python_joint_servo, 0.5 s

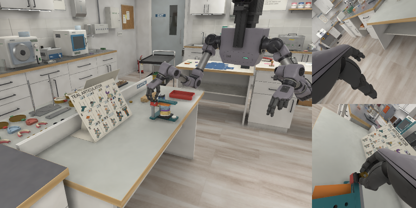R joints 28 6 92 -5 -83 17, 614 -344 156, 2 0 -100, 95 -32 2, 15, tips 12 33 123, 22 59 124, 5 66 126, -12 42 56, -28 39 51. L joints 7 40 129 40 -89 16, 470 361 214, 0 0 -100, -98 17 0, 96, tips 15 10 124, 26 -103 125, 5 -104 125, -11 -40 66, -27 -37 59. Torso joints 733. Base. Camera 1635 516 650, -72 -59 -37, -64 77 0
right.servo_j([0.496, 0.110, 1.602, -0.089, -1.457, 0.290])
right.gripper.move(0.015)
right.move_thumb(0.012, 0.033, 0.123)
right.move_index(0.022, 0.059, 0.124)
right.move_middle(0.005, 0.066, 0.126)
right.move_ring(-0.012, 0.042, 0.056)
right.move_little(-0.028, 0.039, 0.051)
left.servo_j([0.122, 0.706, 2.244, 0.696, -1.551, 0.277])
left.gripper.move(0.096)
left.move_thumb(0.015, 0.010, 0.124)
left.move_index(0.026, -0.103, 0.125)
left.move_middle(0.005, -0.104, 0.125)
left.move_ring(-0.011, -0.040, 0.066)
left.move_little(-0.027, -0.037, 0.059)
torso.move(0.733)
base.move(0.000, 0.000, 0.000)

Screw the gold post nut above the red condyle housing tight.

right.servo_j([0.505, 0.088, 1.582, -0.166, -1.469, 0.360])
right.gripper.move(0.000)
right.move_thumb(0.019, 0.044, 0.120)
right.move_index(0.021, 0.054, 0.122)
right.move_middle(0.005, 0.060, 0.124)
right.move_ring(-0.012, 0.043, 0.055)
right.move_little(-0.028, 0.040, 0.051)
left.servo_j([0.121, 0.707, 2.245, 0.696, -1.550, 0.278])
left.move_middle(0.005, -0.105, 0.125)
left.move_little(-0.027, -0.038, 0.059)
